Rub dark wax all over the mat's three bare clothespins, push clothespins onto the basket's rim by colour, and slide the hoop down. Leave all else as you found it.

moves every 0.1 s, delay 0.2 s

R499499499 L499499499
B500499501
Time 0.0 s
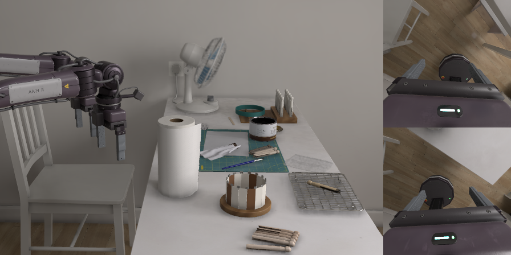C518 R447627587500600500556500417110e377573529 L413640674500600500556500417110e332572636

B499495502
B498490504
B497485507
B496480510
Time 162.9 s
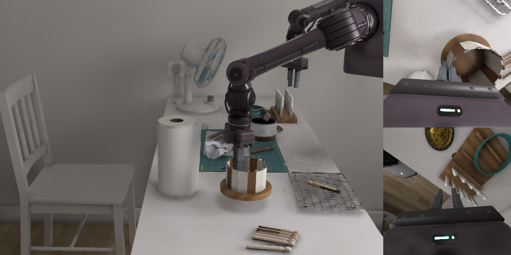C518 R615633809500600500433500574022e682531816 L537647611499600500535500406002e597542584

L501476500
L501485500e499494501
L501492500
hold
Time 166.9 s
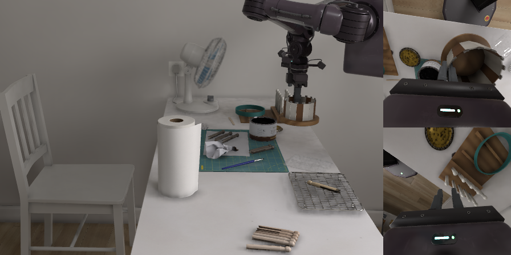C518 R615633809500600500433500574022e683531816 L606633738500600500501500400002e559535689

L505498507
hold
hold
hold
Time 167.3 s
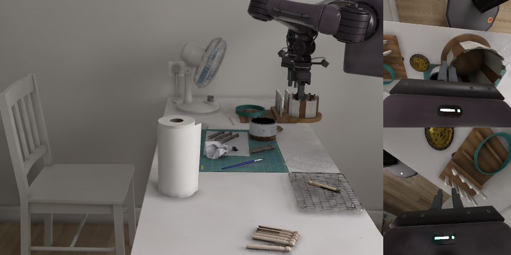C518 R616633809500600500433500574022e682531816 L610633746500600500498500400002e564536697

L500499499
hold
hold
hold
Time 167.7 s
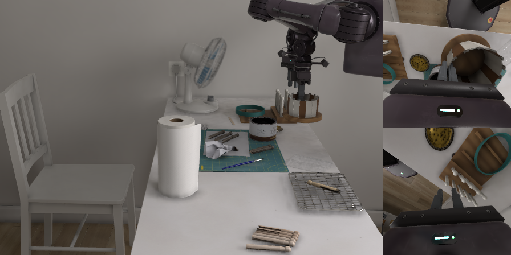C518 R615633809500600500433500574022e682531816 L610633746500600500498500400002e564536697

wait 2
L500498497
L499498497
L499498497
hold
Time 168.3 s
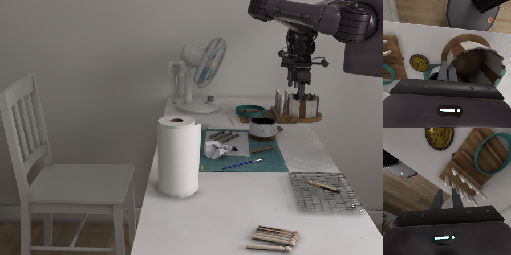C518 R615633809500600500433500574022e683531816 L610634746500600500498500400002e564536696

hold
hold
L500509498
L500520498
L500522498
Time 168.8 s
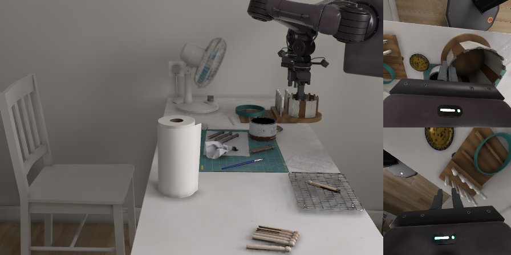C518 R615633809500600500433500574022e683531816 L610633746500600500498500400002e563536696

L500521499
L500525499
L500529498
L500529498e504517505
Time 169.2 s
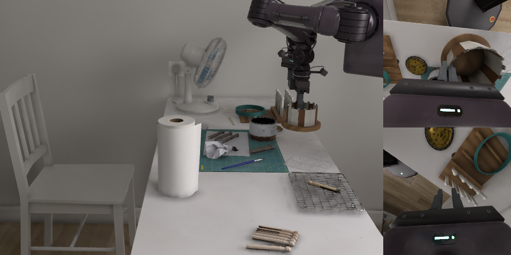C518 R615633809500600500433500574022e683531816 L610643746500600500498500400002e564542698

L500526498e505514506
L501519498e504512504
L500513499e502508502
L500508499e502506502
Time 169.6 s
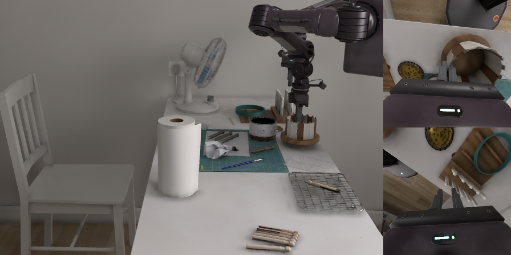C518 R615633809500600500433499574022e682531816 L610657745500600500498500400002e565549700

L500504498e502504502
L501501498e502501502
L501501498500500500520e501501501
Le501502501
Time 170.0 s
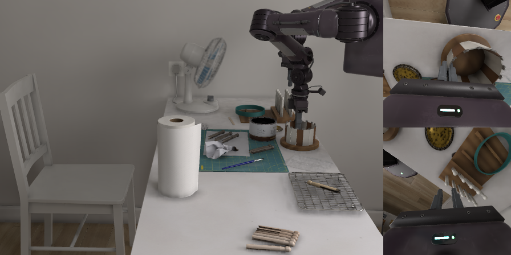C518 R615633809500600500433500574022e682531816 L609661746500600500498500400002e566552701

hold
L500501499
hold
hold
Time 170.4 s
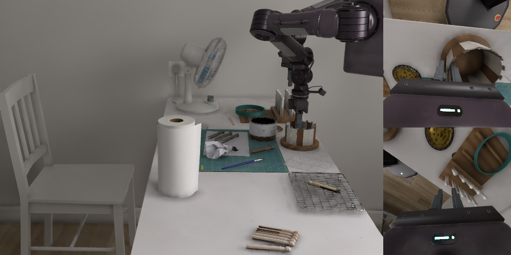C518 R616633809500600500433500574022e682531816 L610662745500600500498500400015e566553701

L501498499
L500492499
L500482499
L500468498
L500456498e494472493
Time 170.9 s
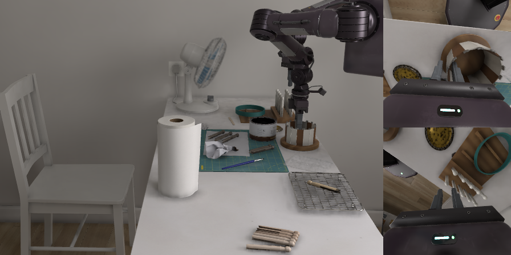C518 R615633809500600500433500574022e682531816 L610661746500600500498500400022e566552701

L500451498e496470493
L501453499e497473493
L501464499e498479494
L500477499e501480497
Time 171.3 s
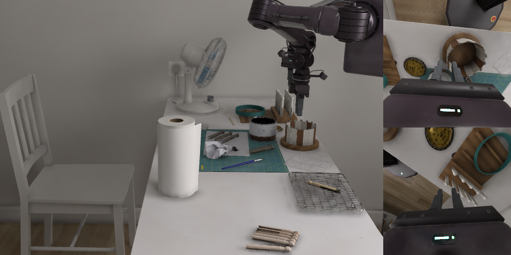C518 R615633809500600500433500574022e682531816 L609646745500600500498500400022e564541698

L500489498
hold
hold
L500500499
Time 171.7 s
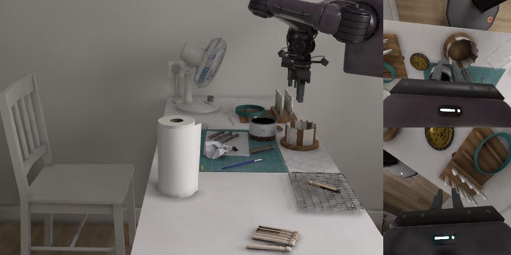C518 R616633809500600500433500574022e682531816 L610632745500600500498500400022e564533696

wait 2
R500499499500495500500
R500500499500488500500
R499502498500478500500
R499503498500468500500e495503500
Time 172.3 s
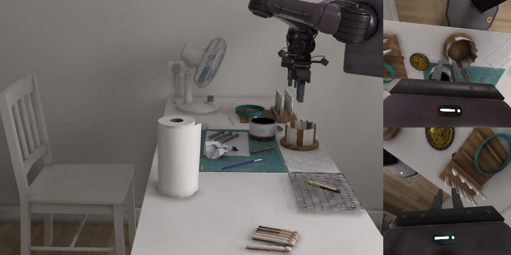C518 R615633809500600500431500572022e682531816 L610632745500600500498500400022e564533696

R499504499500460500500
R499505499501456500500e495504500
R499504499501457500500e494506500
R500504499500461500500
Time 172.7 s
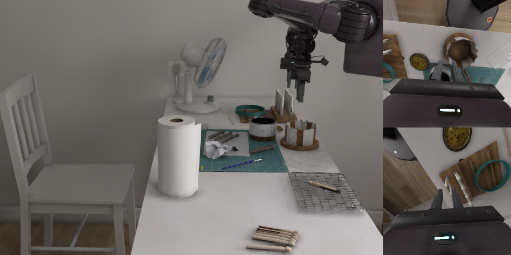C518 R615634809500600500406500533022e681531816 L610632745500600500498500400022e564533696

R499502499500471500500
R499501498500481500500
R500500498500491500500
R501499499500497500500
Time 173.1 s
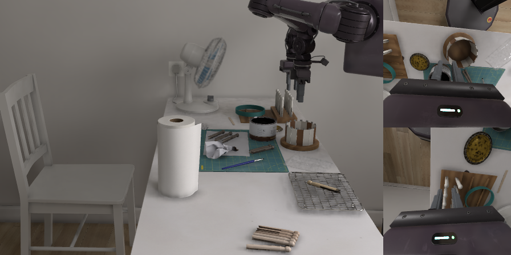C518 R614636810500600500403500477022e680532816 L610632745500600500498500400022e564533696

hold
hold
hold
hold
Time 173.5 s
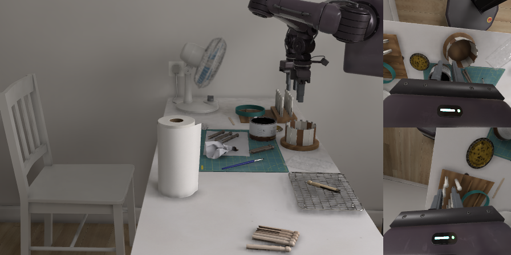C518 R614636809500600500405500468022e680532816 L610632745500600500498500400022e564533696

R500499498
R499499497
R499499497
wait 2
R501506498 L496501495500498500503
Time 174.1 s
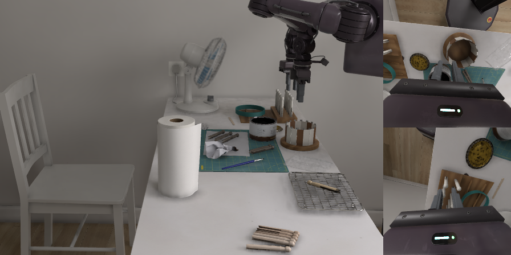C518 R614636809500600500405500468022e679532816 L610632745500600500498500400022e564533696

R502514497 L491503490500495500500
R502522497501500500500e496517502 L483507482500491500500
R501528498e495521502 L474511475500487500500
R501535498 L467513469501484500500
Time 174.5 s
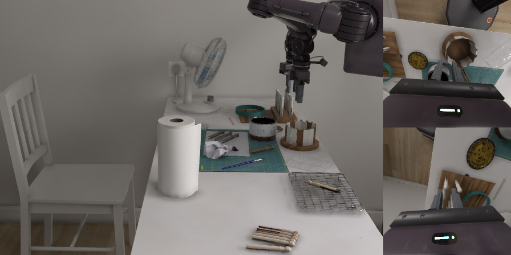C518 R614639809500600500405500469022e679534816 L608632744499600500500500400022e563533694

R500540498 L464514465501483500500
R500537499 L463515464500482500500
R501529499 L464516464500482500500e488507456
R501520499 L467514467500483500500e492503460
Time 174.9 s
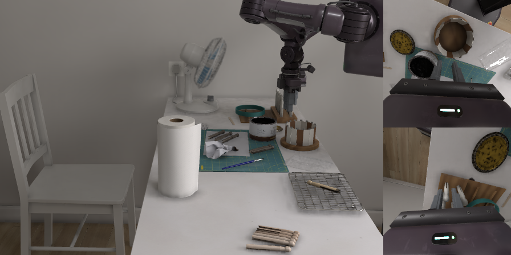C518 R614655808500600500405500469022e675543816 L594638731500600501524501403025e554537678

R501512499e496511499 L471511472500486500500e495505465
Re500510500 L480508480500490500500e498505477
R502503499 L488505487500493500500
L494502495
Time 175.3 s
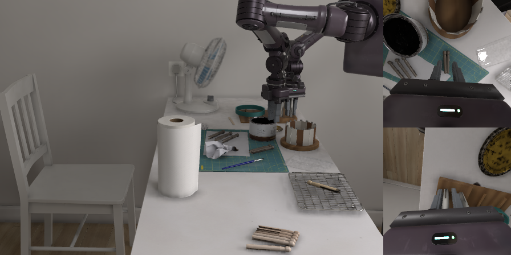C518 R614665808500600500405500468022e673549816 L580644718500600500546500411025e550539659

hold
hold
R502503500500501500478
hold
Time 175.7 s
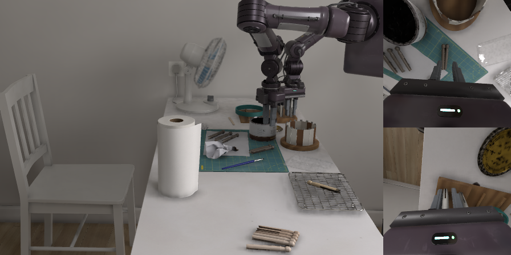C518 R614665808500600501405500468022e673550816 L575646714500600500554500416025e550540655

hold
hold
R501503498 L500499500
hold
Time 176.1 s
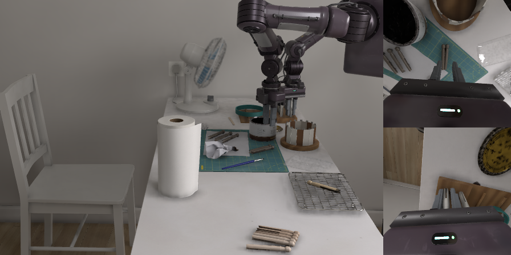C518 R614665809500600501405500469012e673550816 L575646714500600500553500416025e550540655

R501501498
R501494498
R501483498
R500467499
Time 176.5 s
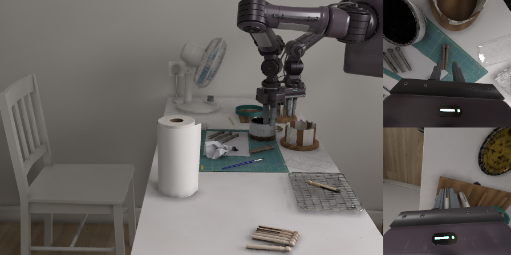C518 R614665809500600501405500469012e673550816 L575646714500600500553500415025e550540655

R501456499
R502450499
R501451498
R501459493
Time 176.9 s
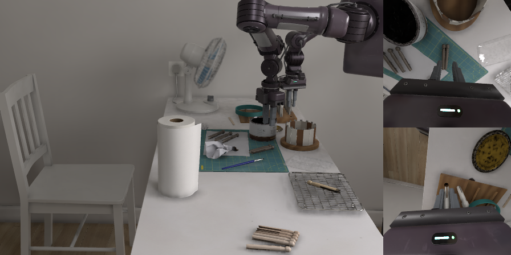C518 R614655808499600501405499469012e678544817 L575646714500600500554500416025e550540655

R502470485500502499500
R504482473500505499500
R505492461499506500500e492497498
R506497452499507500500e488499498
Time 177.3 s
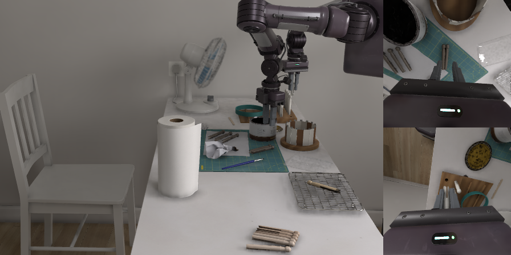C518 R615634805500600501404500471012e682537817 L575646714500600500553500416025e550540655

R506499448500508500500e483500497
R507500446500509500500
R506500445500509500500
R506500445500509500500e468497491
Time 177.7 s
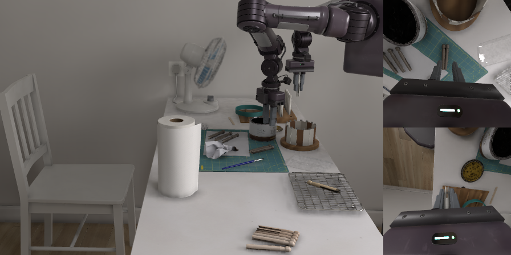C518 R617632786500600500402500481012e678536816 L575646714500600500553500415025e550540655

R507499446499508500500e464492486
R507499446499508500500e463496484
R507500446500509500500e460501481
R507500448500509500500e458495474
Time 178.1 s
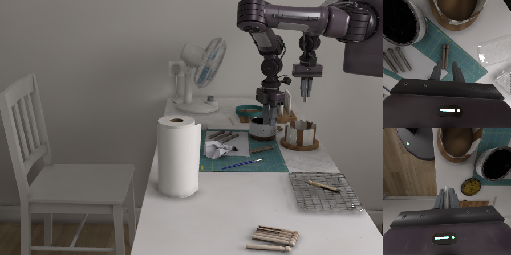C518 R619632765500600501400500493012e664535812 L575646714500600500553500416025e550540655

R506499451500508500500e460494471
R506500460499507500500e470500475
R505500470499505500500e480504483
R503500483499503500500
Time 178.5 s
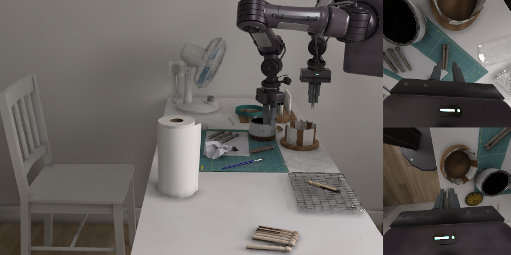C518 R622632739500600501400500507012e646533800 L575646714500600500553500415025e550540655

R502499493
hold
hold
R501500500
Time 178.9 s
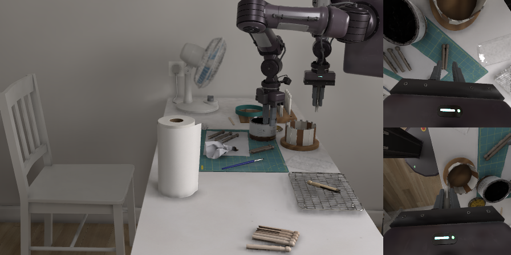C518 R623632730500600500401500512012e640534795 L575646714500600500553500415025e550540655

hold
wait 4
R502500501 L502499502
hold
R502500501 L502500501
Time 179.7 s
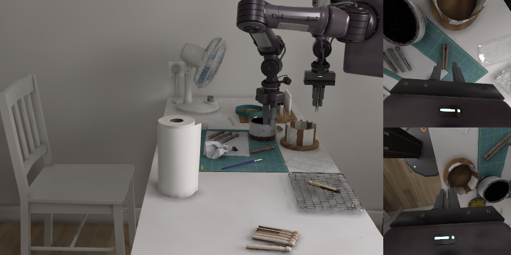C518 R623632730500600500401500512012e639535795 L575646714500600500553500415025e550540655

hold
hold
R501504499501501500500
R501510499
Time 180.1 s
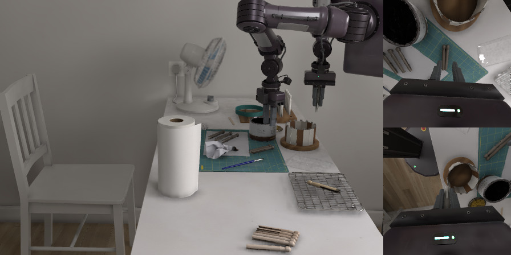C518 R623632730500600500401500512012e640535795 L576646714500600500553500416025e550540656

R501519500
R501526500
R501525500 L501499500
R501520500
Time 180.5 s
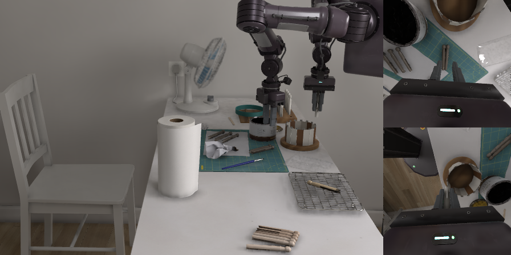C518 R623639730500600501401500513012e638538794 L575646714500600500553500415025e550540656

R502516500
R503514500
R503517501
R503520501
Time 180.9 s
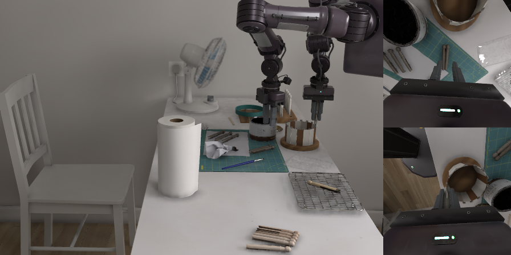C518 R623647730500600501401500513012e637544793 L575646714500600500553500415025e550540656

R503518501e498509497
R503515501
hold
hold
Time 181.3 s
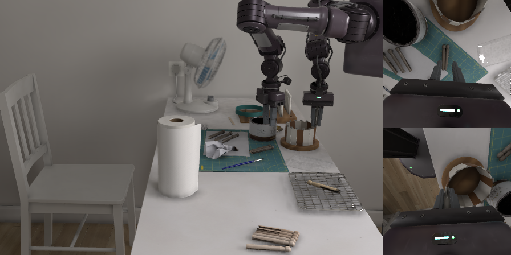C518 R623653730500600500401499513012e636547793 L575647714500600500553500415025e550540656

hold
R503507500
R502511500
R502515500
R503518500
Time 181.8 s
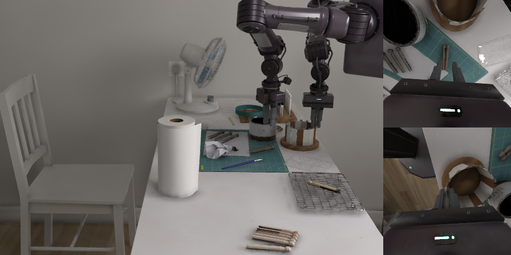C518 R623654730499600501401499513012e636548792 L575646714500600500553500416025e550540656

R503519500
R503518501
R503515501
R503512501
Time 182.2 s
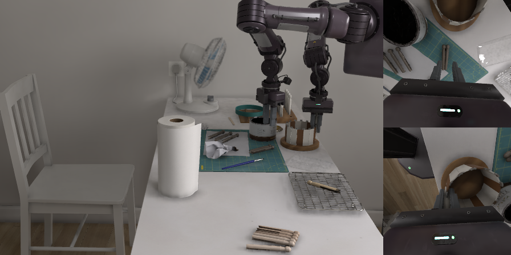C518 R623659730500600501401499513012e635552791 L575646714500600500553500416025e550540656

hold
hold
hold
R502505500
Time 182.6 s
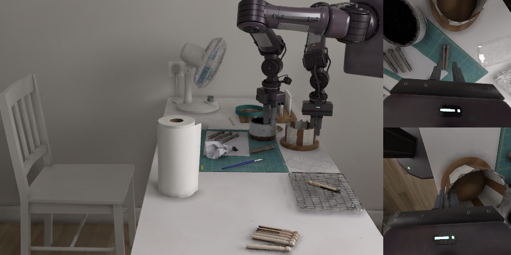C518 R623662730500600501401499513012e635554791 L576646714500600500553500415025e550540656

R501501500500500500510
R501500500500500501509
hold
R501500500500500500500
hold
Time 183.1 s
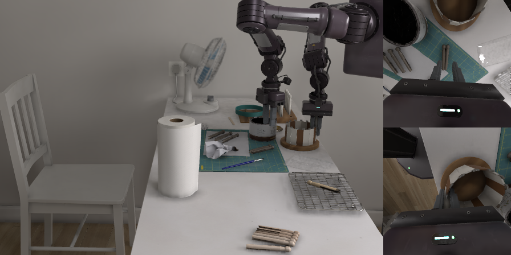C518 R623662730499600501401499513012e635554791 L575646714500600500553500415025e550540656

hold
R501498500 L501500499500500500494
R501492500 L496504497
R501483500 L490510493
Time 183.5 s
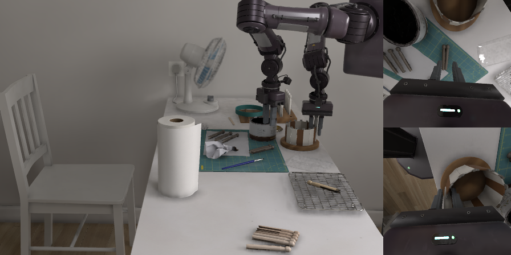C518 R623662730499600501401499513021e635554791 L575646714500600500553500416025e550540655

R501468500e502476503 L480518486
R501457500 L471525481e500514479
R501456500 L468528479e501519477
R501462503 L470528479e502517483
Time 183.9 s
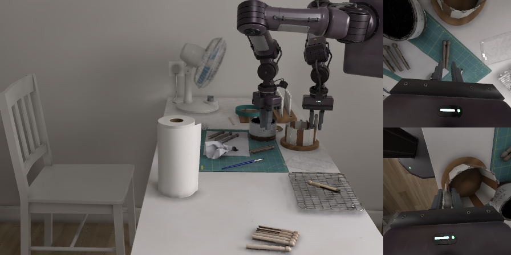C518 R623656730499600500401499513021e636548792 L572650712500600500553500415019e550542652

R498475513500499500500 L478523485500500501500e502516488
R496488524500498500500 L488519493e502518495
R493496535500496500500 L495517497
R491499545500495500500 L500516500
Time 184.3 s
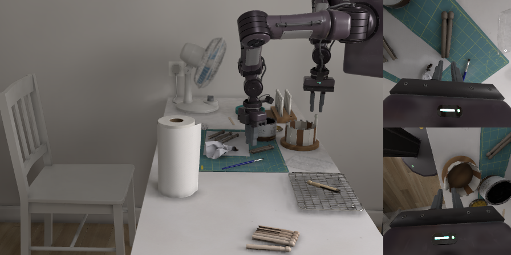C518 R622638732499600501401499512021e640537796 L557663703500600500553500415019e550550643

R489499550500495500500 L502511501
R488499551500495500500 L504506501
R489500552500495500500 L507503504
R489500552500495500500 L511501506
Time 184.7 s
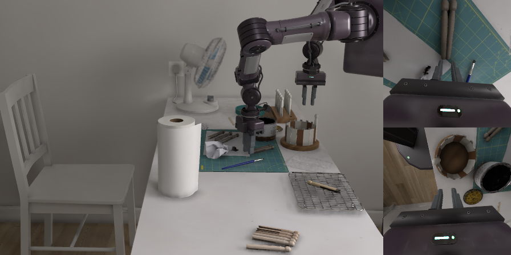C518 R618636751499600500400499505021e653533806 L556670702500600500553500415019e551554644

R488499552500495500500 L512500507
R488499552501495500500e515495505 L511500506
R488499551501495500500e511495503
R488499551500495500500e508496502 L502499501500500500481
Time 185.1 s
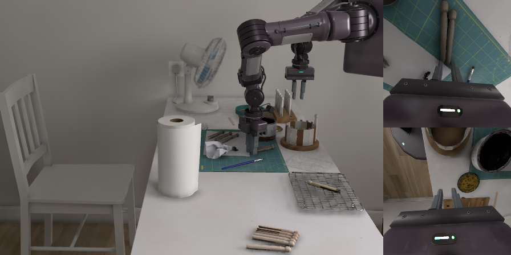C518 R612636774500600500400500498021e666532812 L559671704500600500553500415019e550556646

R489499548500495500500e504498501 L501499500
R490498545501496500500
R492499535501497500500
R495499523500497500500e498507501
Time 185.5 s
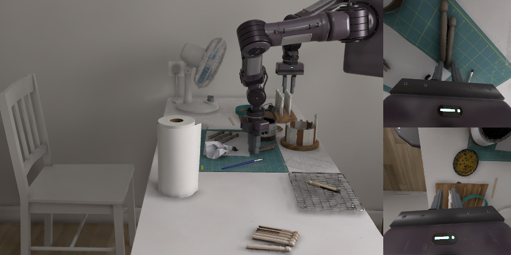C518 R608636794500600500400500491021e670530813 L561671705500600500554500416019e550556647

R498499511e500509502
R500500503e499506501
Re498503500
R501499499
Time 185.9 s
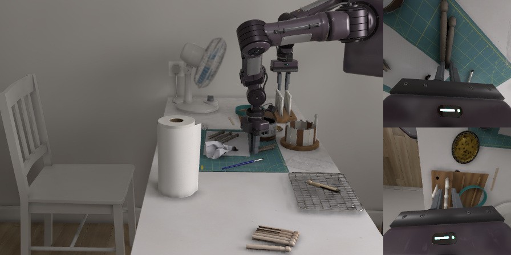C518 R604636809500600499401500486021e671532814 L561671705500600500554500416011e550556647

hold
L501498500
L501494500
L500487499
L500474499
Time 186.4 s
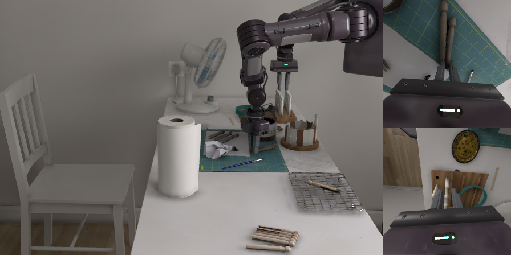C518 R604636809500600500401500486021e671533814 L561671705500600500554500416011e550556647

L501463499
L501457499e500478493
L501456500
L501464499
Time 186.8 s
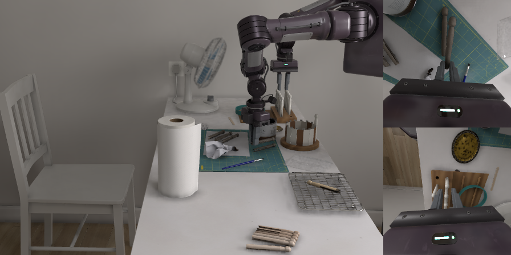C518 R604636809500600500401500486021e671533814 L561660705500600500553501416011e550551643

L501475499
L501487500
L501495500
hold
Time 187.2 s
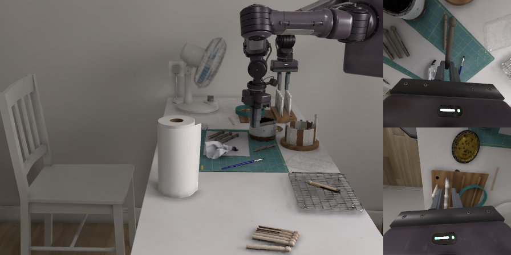C518 R604636809500600500401500486021e671533814 L561645705500600500554501416011e551544639

hold
L501500499
hold
hold
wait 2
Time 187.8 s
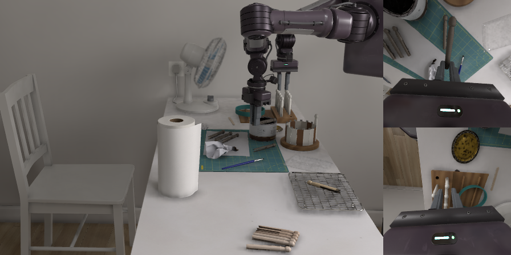C518 R604636809500600500401500486021e671533814 L561644705500600500554500416011e551543639

L500500499
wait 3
R501506500
R501514500500499500500
R501523500500498500500
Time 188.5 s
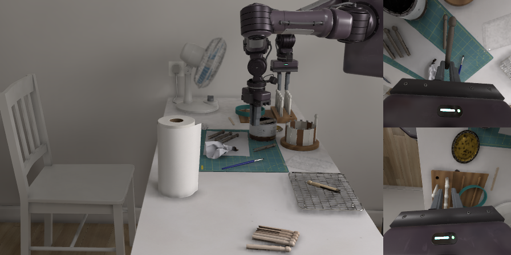C518 R604636809500600500401500486021e671533814 L561644705500600500554500416011e551543639

R501529501
R501536500
R501540499
R501537499
